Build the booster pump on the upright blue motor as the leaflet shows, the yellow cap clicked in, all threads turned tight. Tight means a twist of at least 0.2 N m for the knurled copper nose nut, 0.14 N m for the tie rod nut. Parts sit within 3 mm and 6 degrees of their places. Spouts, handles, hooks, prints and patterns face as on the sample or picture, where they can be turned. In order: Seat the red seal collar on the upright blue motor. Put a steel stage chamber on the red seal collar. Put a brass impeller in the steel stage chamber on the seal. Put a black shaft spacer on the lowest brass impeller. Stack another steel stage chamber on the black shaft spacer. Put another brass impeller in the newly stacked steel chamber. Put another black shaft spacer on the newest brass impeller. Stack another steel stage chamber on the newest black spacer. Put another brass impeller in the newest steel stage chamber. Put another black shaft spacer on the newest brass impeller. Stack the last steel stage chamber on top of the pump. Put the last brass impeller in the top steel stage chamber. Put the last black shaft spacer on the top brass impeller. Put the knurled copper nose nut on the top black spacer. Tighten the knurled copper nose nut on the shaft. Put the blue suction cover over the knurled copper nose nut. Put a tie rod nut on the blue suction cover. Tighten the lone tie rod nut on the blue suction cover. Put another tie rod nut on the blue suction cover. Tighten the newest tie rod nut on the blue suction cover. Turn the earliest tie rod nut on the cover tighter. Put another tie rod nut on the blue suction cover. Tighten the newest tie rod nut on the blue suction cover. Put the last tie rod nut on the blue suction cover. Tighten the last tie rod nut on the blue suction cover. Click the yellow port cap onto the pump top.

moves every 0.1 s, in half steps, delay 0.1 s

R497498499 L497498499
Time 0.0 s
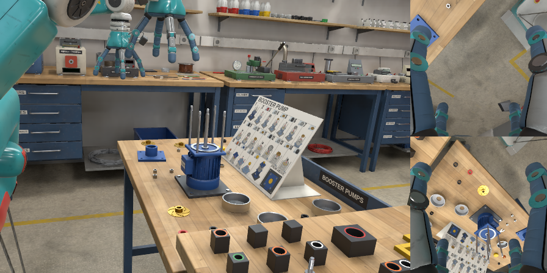C516 R476513449500600500467500594126t500427623i572500623m500572623r428500623e444487391 L434535543500600499533499406126t500573623i573500623m500427623r427500623e365498555

R496492500e522510495 L497490499e507512512
R494476500e549520497 L497476497e517524530
R499460498e542506502 L499462498e524522533
R501450497e514480507 L500452500e527514528
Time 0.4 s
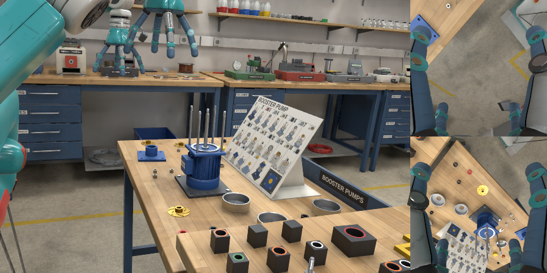C516 R476510449500600500466500594126t500427623i572500623m500572623r428500623e449489390 L433532542500600500533500406126t500573623i573500623m500427623r427500623e367500558

R496450500e495464509 L497450499499500498500e529510523
R496460502e494462502 L497460499e527510519
R501478502e501472497 L500478500498500501500e519506514
R503494501 L501494497e509502505
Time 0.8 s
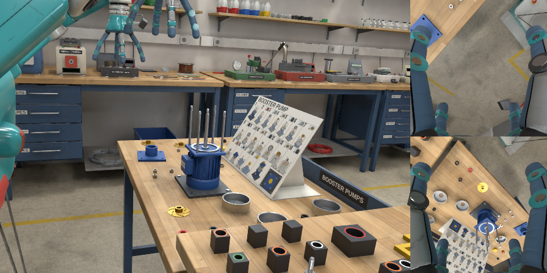C516 R476500449500600500467500594126t500427623i572500623m500572623r428500623e450482391 L433522543500600499533499406126t500573623i573500623m500427623r427500623e373503564

Le503504501
hold
hold
hold
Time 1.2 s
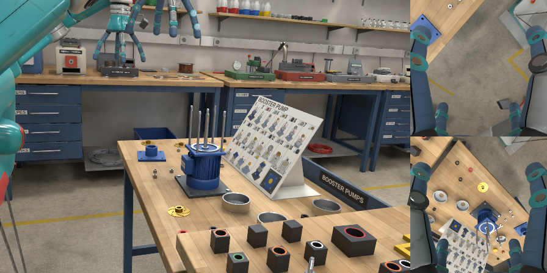C516 R476500449500600500467500594126t500427623i572500623m500572623r428500623e450482391 L434523543500600499533499406126t500573623i573500623m500427623r427500623e374503564

B500500502
B499500510
B498500522
L494496500 B498500534
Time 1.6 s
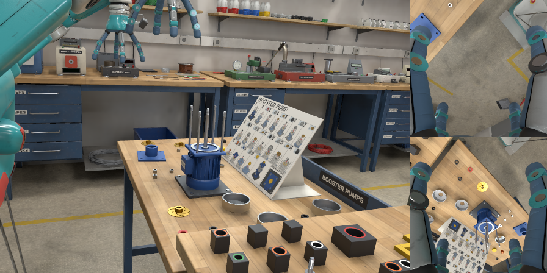C516 R476501450500600500465500594126t500427623i572500623m500572623r428500623e450482392 L432523543500600499535499406126t500573623i573500623m500427623r427500623e373503564

B498502543
B497503552
R501498502 L501498502 B496504561
R499498503 B495506569
